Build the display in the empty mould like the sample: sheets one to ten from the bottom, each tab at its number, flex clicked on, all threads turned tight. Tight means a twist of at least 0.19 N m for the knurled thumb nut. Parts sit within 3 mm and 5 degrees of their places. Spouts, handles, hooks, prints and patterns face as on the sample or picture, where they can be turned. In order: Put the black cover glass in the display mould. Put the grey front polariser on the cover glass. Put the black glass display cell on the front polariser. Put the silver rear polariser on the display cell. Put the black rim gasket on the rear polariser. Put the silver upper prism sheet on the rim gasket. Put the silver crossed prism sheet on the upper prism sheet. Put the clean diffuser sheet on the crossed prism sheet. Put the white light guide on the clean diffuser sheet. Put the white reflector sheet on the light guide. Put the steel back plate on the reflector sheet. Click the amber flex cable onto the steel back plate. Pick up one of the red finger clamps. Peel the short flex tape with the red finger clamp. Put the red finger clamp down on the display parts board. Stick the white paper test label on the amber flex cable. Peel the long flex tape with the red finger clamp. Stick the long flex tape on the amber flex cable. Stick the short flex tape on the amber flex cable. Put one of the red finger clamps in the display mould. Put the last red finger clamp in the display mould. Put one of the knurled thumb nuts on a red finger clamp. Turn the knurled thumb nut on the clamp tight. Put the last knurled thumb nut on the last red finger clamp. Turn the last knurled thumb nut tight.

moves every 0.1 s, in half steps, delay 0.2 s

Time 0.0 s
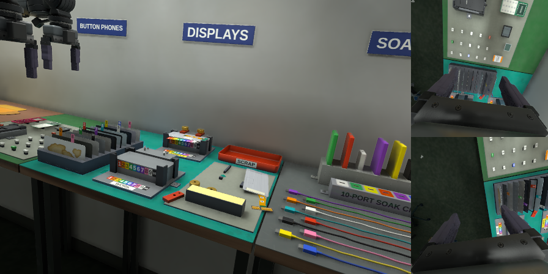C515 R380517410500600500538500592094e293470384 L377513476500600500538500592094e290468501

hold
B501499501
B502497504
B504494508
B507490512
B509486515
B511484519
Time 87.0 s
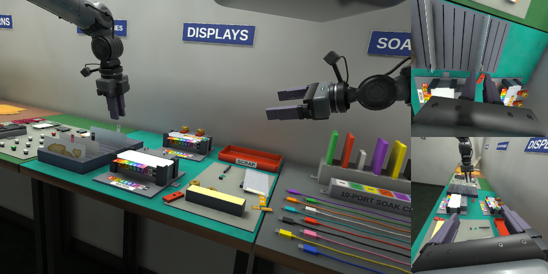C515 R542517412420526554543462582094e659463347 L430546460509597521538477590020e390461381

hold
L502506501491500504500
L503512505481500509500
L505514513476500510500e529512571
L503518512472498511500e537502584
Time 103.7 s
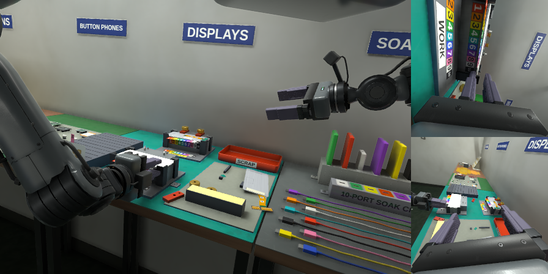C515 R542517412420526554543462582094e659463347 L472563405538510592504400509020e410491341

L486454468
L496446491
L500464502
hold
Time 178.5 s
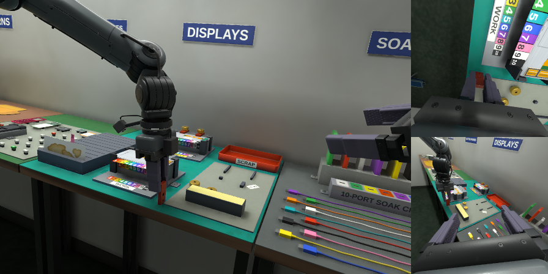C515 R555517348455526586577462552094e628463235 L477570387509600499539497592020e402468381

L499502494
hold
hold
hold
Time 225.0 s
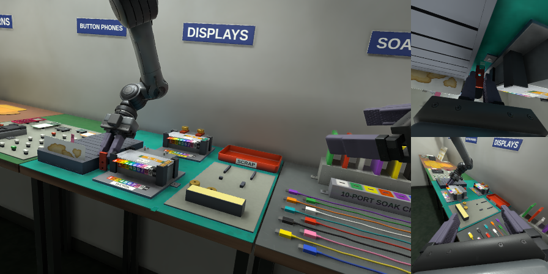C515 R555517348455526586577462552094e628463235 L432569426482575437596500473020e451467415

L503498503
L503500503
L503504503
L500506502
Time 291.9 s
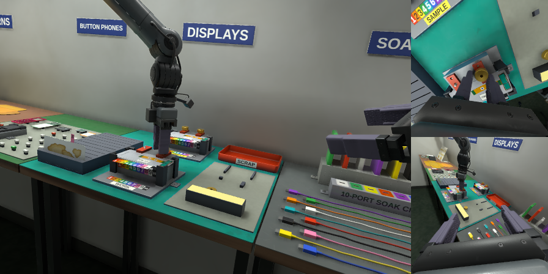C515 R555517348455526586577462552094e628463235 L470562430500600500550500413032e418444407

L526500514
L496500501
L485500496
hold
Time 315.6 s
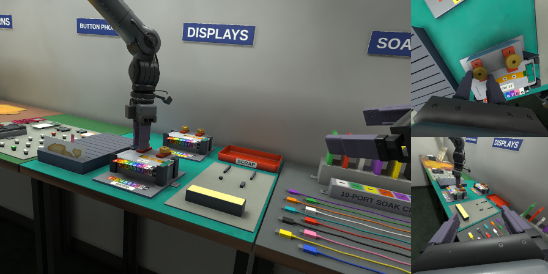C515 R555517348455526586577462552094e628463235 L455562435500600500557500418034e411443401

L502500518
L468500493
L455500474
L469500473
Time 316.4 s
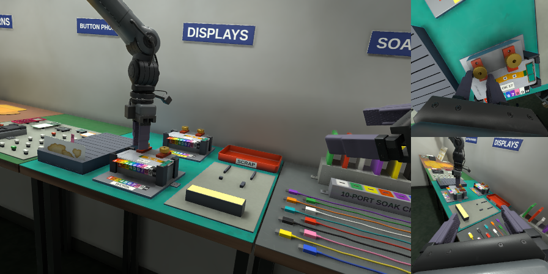C515 R555517348455526586577462552094e628463235 L455562435500600500557500418033e410443401

hold
L526500514
L546500530e544500537
L534500531e533498527
L503500520
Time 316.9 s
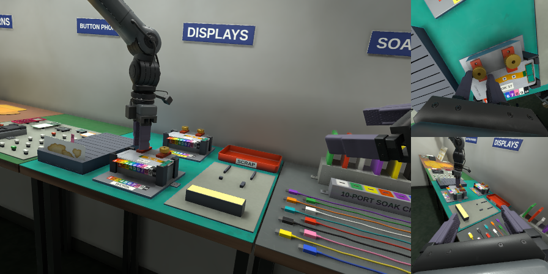C515 R555517348455526586577462552094e628463235 L456562436499600500558501418033e412443402

L467502491
L455500474
L471500472
L497500480
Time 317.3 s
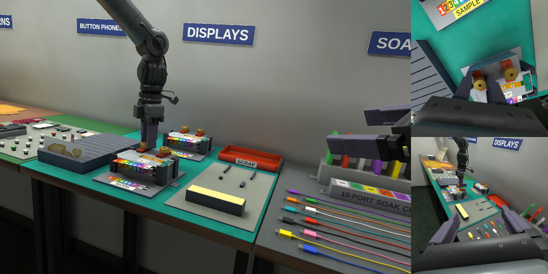C515 R556517348455526586577462552094e628463235 L458562439500600500557500418033e414443405

L530500505
L545500526
L537500532500502498500
L505498521
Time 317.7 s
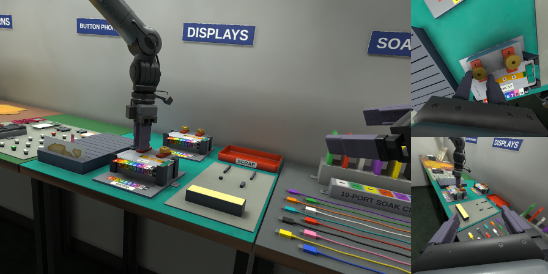C515 R555517348455526586577462552094e628463235 L456562436499600500558501418033e412443403

L468500495
L454500472
L466500469
L497500480
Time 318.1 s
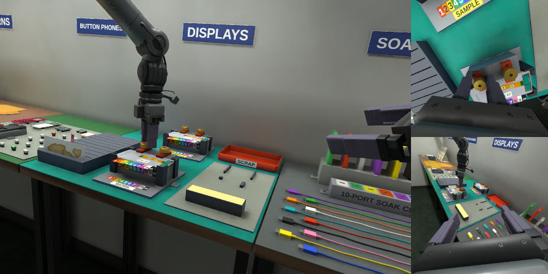C515 R556517348455526586577462552094e628463235 L459562440501600500557500418033e414443404

L532500507
L545500526
L534500531
L505500519
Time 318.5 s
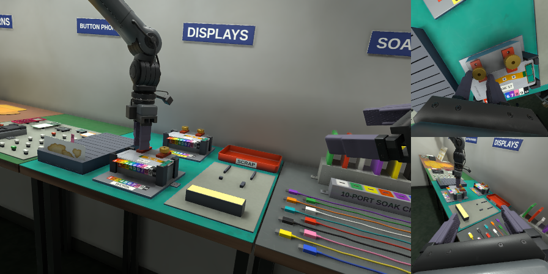C515 R555517348455526586577462552094e628463235 L456562436499600500557500418033e412443402

L468500493
L455500474
L466502469
L495500479e495494497
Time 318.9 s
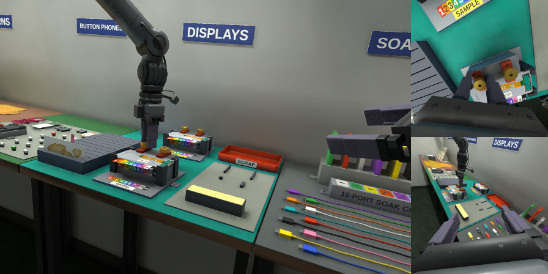C515 R556517348455526586577462552094e628463235 L459562440500600500557500418033e414444404

L532500505
L545500526
L525500519
L494500501
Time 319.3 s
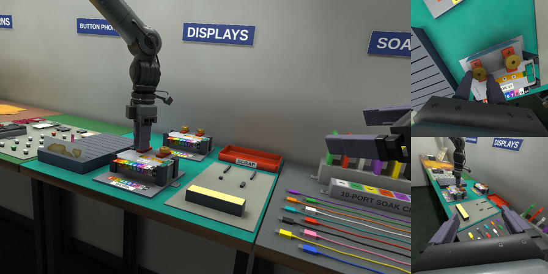C515 R555517348455526586577462552094e628463235 L456562436499600500557500418033e412443403

L482500494
hold
hold
hold
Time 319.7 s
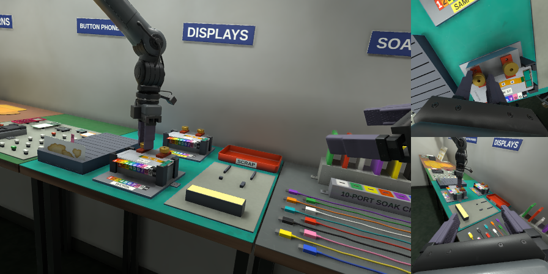C515 R555517348455526586577462552094e628463235 L457562438500600500557500418033e413443404

hold
L500500500500500500493
L500500500
hold
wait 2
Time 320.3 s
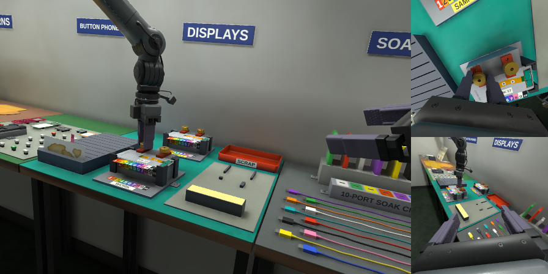C515 R555517348455526586577462552094e628463235 L457562438500600500557500418033e413443404

L500500500500500500493
hold
hold
L500500500500506500500
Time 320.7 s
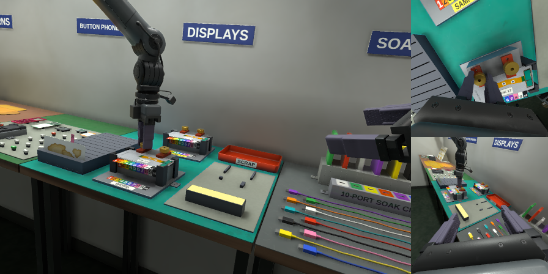C515 R555517348455526586577462552094e628463235 L457562438500600500557500418026e413443404

L500500500500542500500
L500500500500576500500e500502500
L500500500500558500500
L500500500500524500500
hold
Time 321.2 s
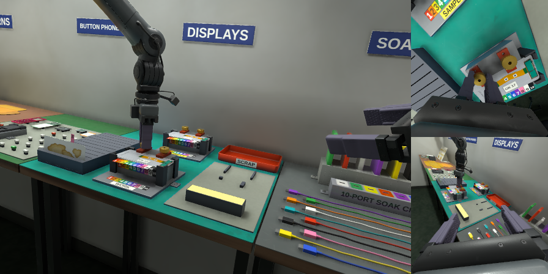C515 R555517348455526586577462552094e628463235 L457562438500600500532500405026e413443404

hold
L500500500500504500511
hold
hold
hold
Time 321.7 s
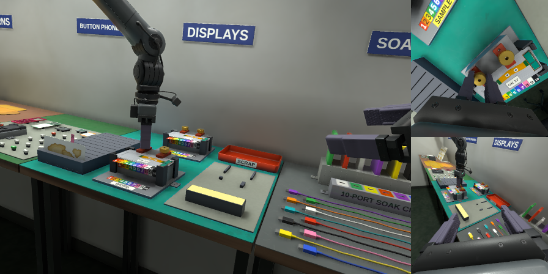C515 R555517348455526586577462552094e628463235 L457562438500600500523500403026e413443404

hold
hold
hold
hold
L500476498
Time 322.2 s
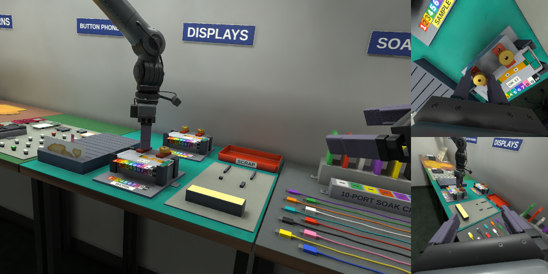C515 R555517348455526586577462552094e628463235 L457562438500600500522500402037e413443404

L501450496
L503434487
L508428473
L511430460
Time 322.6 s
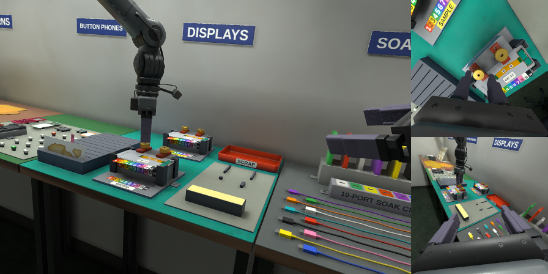C515 R555517348455526586577462552094e628463235 L457554437500600500522500402037e411441402

L512438454
L511452460
L508468473
L503484487
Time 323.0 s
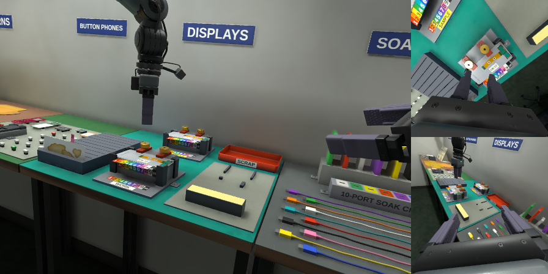C515 R555517348455526586577462552094e628463235 L460540428500600500522500402037e404436396

hold
hold
hold
hold
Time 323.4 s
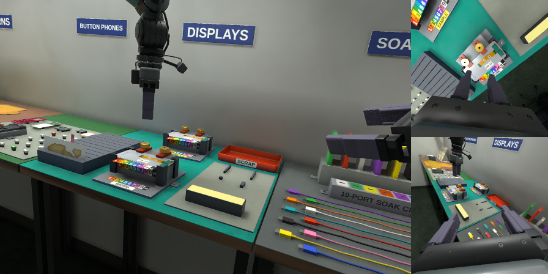C515 R555517348455526586577462552094e628463235 L460537426500600500522500402037e403435394

hold
hold
hold
hold
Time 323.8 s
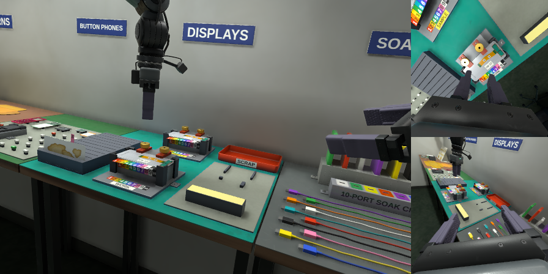C515 R555517348455526586577462552094e628463235 L460537426500600500522500402037e403435394

hold
hold
hold
hold
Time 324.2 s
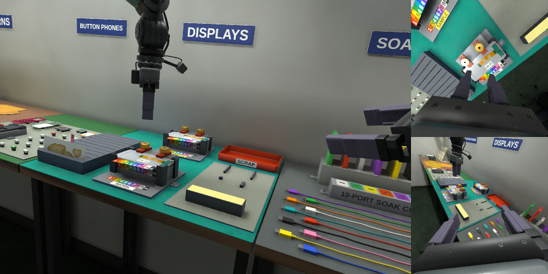C515 R555517348455526586577462552094e628463235 L460537426500600500522500402037e403435394

done
